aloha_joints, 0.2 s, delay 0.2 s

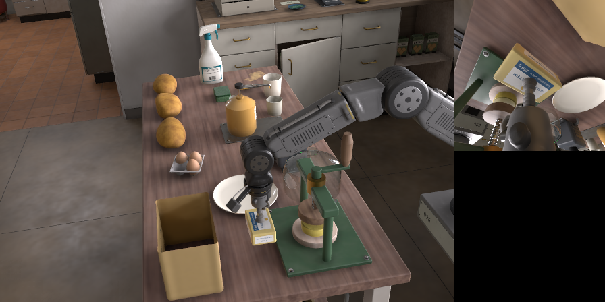R joints 7 46 6 70 -4 64 126, 652 -36 106, 0 0 -100, 80 -61 0, 0. Torso joints 513. Camera 808 886 908, -8 -84 -53, -99 14 -8
[0.121, 0.809, 0.100, 1.219, -0.078, 1.118, 2.204, 0.00, 0.513]

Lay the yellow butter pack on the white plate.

[0.281, 0.842, 0.108, 1.149, -0.085, 1.157, 2.055, 0.00, 0.513]
